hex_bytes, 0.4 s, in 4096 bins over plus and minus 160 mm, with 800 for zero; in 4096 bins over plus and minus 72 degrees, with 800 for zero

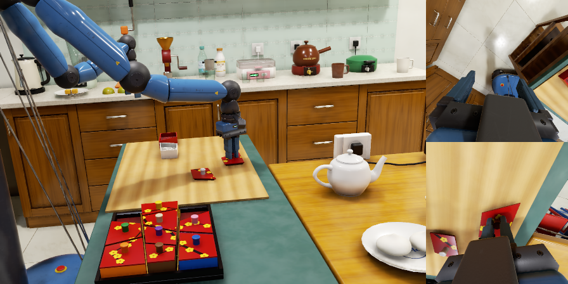R 41 499 1406, 0 100 0, 85 0 53, 17. L -385 364 1917, 0 100 0, 57 0 -82, 94. Base. Camera 531, -2 31 95, 100 5 0

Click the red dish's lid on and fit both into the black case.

A7B74966A7FA7FCA66FFF800800800800800800000800800800
